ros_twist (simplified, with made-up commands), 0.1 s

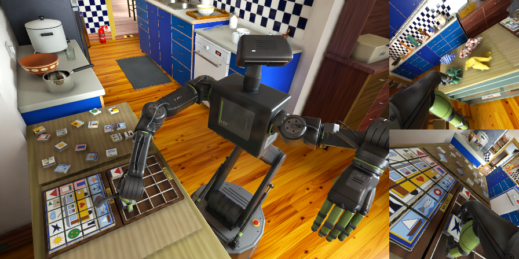R 569 -134 22, -1 0 -100, -29 -96 0, 32, tips 16 14 109, 15 80 110, 6 43 70, -10 41 62, -21 40 56. L 327 431 310, 0 0 -100, -100 0 0, 96, tips 15 12 123, 21 -106 124, 4 -106 125, -13 -107 122, -28 -104 102. Base. Camera 797 399 813, -59 -52 -62, -68 73 4

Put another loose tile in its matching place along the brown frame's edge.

right_twist: {linear: {x: 0.000, y: 0.000, z: 0.000}, angular: {x: 0.00, y: 0.00, z: 0.00}}
right_gripper: {position: 0.033}
right_thumb: {thumb_x: 0.000, thumb_y: 0.000, thumb_z: 0.000}
right_index: {index_x: 0.000, index_y: 0.000, index_z: 0.000}
right_middle: {middle_x: 0.000, middle_y: 0.000, middle_z: 0.000}
right_ring: {ring_x: 0.000, ring_y: 0.000, ring_z: 0.000}
right_little: {little_x: 0.000, little_y: 0.000, little_z: 0.000}
left_twist: {linear: {x: 0.000, y: 0.000, z: 0.000}, angular: {x: 0.00, y: 0.00, z: 0.00}}
left_gripper: {position: 0.096}
left_thumb: {thumb_x: 0.000, thumb_y: 0.000, thumb_z: 0.000}
left_index: {index_x: 0.000, index_y: 0.000, index_z: 0.000}
left_middle: {middle_x: 0.000, middle_y: 0.000, middle_z: 0.000}
left_ring: {ring_x: 0.000, ring_y: 0.000, ring_z: 0.000}
left_little: {little_x: 0.000, little_y: 0.000, little_z: 0.000}
cmd_vel: {linear: {x: 0.000, y: 0.000}, angular: {z: 0.00}}
